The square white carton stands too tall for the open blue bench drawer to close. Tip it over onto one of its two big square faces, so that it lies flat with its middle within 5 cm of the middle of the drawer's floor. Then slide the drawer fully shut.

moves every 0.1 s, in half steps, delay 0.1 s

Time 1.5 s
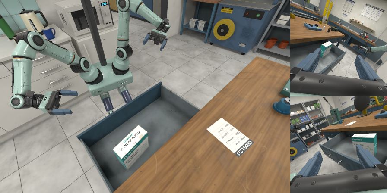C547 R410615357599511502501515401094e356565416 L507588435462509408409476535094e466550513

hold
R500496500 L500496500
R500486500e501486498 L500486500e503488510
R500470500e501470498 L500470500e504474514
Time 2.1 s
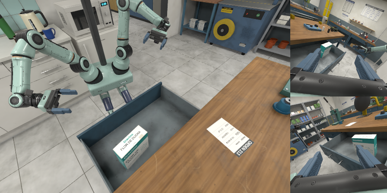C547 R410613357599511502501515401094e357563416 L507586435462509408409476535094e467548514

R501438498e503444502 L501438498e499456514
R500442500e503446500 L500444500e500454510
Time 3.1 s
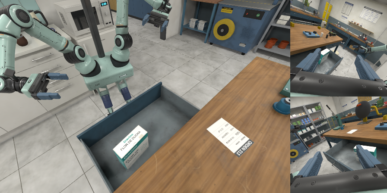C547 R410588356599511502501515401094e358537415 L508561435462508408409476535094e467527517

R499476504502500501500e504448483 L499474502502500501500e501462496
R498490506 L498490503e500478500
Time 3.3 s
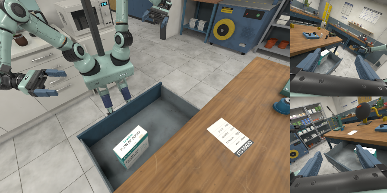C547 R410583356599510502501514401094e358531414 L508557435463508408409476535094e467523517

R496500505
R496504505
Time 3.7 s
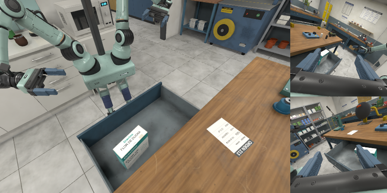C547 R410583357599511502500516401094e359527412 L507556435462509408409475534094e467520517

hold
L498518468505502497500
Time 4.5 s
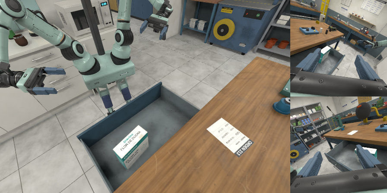C547 R410583357599511502500515401094e359527412 L504568417458519411410480538094e477519509

L480566397514508486500
L483566397513508487500
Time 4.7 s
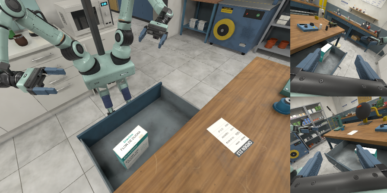C547 R410582357599511502500515401094e359527412 L502574407457525414410482540094e483519503

L481568395514510486500
L481568395512510484500
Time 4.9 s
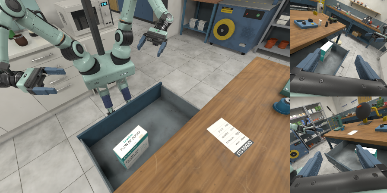C547 R410582357599511502500515401094e359527412 L500580397455531416411484542094e489520496

L483568397512508484500
L483568397514508486500
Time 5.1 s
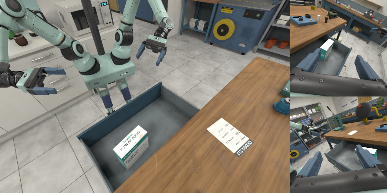C547 R410582357599511502500515401094e359527412 L498587388454537419412486545094e494522488

L483570397515508484500
L481570398515510484500
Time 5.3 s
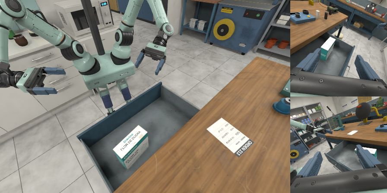C547 R410582357599511502500515401094e359527412 L497592381453541421412488546094e498525479

L481570398515510484500
L481570398517510482500
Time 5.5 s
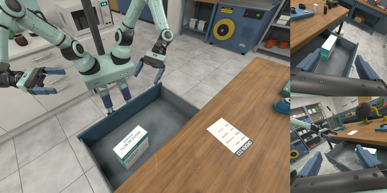C547 R410582357599511502500515401094e359527412 L495600369453548426413490549094e501529470

L483572399517510482500
L482572401518512481500
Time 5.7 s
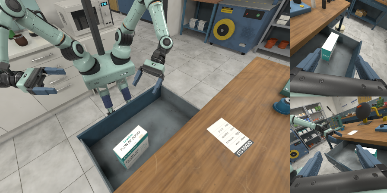C547 R410582357599511502500515401094e359527412 L493606359453554431415492552094e502533460

L482574404519512479500
L481576405522514476500
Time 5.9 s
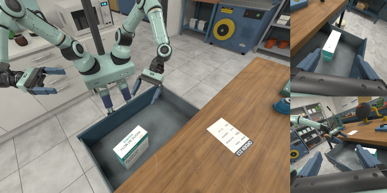C547 R410582357599511502500515401094e359527412 L491611352453559434416494554094e501538449

L481578408523514475500
L482576419523516475500
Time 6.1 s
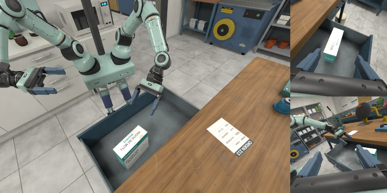C547 R410582357599511502500515401094e359527412 L489620341455568442419496558094e497545438

L483568435523516475500
L488554457520514478500
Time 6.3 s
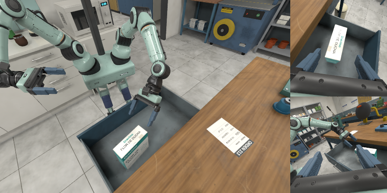C547 R410582357599511502500515401094e359527412 L487628333458576450422498562094e492553428

L490538474518510481500
L494522488510506487500
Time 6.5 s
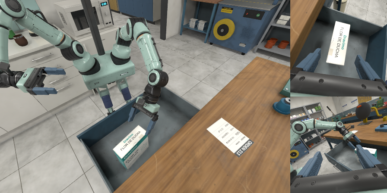C547 R410582357599511502500515401094e359527412 L485633328461582458425499566094e487561421

hold
hold
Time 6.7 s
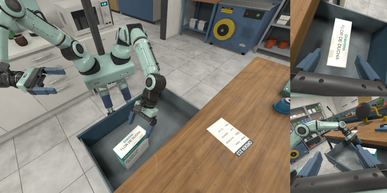C547 R410582357599511502500515401094e359527412 L485636327464586463427499568094e484565418

hold
hold
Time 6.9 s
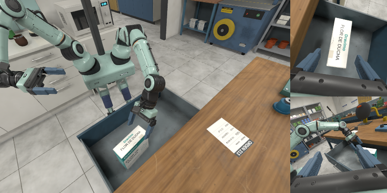C547 R410582357599511502500515401094e359527412 L485636327465586463427500568094e484566418

hold
L492522491
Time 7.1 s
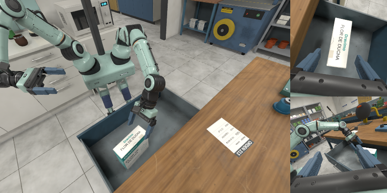C547 R410582357599511502500515401094e359527412 L485636327465586463427500568094e484565418

L483544479
L476560473
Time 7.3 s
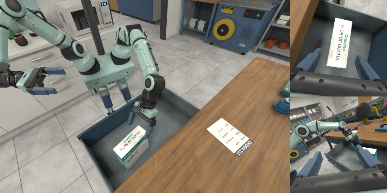C547 R410582357599511502501515401094e359527412 L484637326465586463427500568094e484566417

L476558473
L479550478
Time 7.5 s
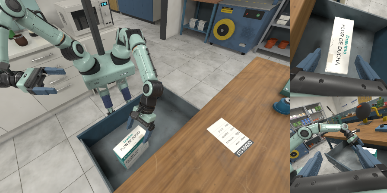C547 R410582357599511502501515401094e359527412 L482642324465586463427500568094e483572415

L484540482500500500485
L490526487
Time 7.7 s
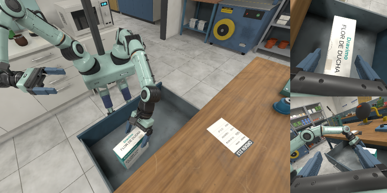C547 R410582357599511502501515401094e359527412 L480648322465586463427500568094e482577413

L495514493
hold
